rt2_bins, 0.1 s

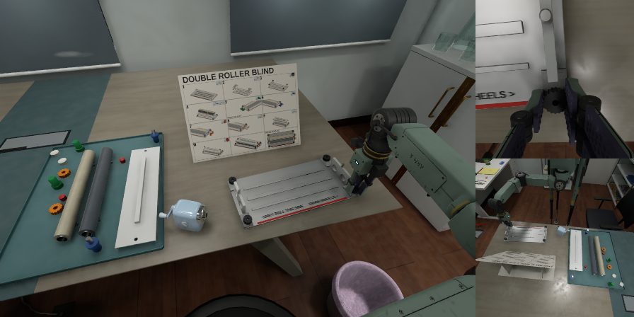R 688 -347 785, 0 0 -100, 24 -97 0, 22. Base. Head 2 45. Camera 238 3 1346, 71 2 -70, 3 -100 0

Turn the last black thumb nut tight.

0 128 128 128 127 128 83 222 128 128 128 128 128
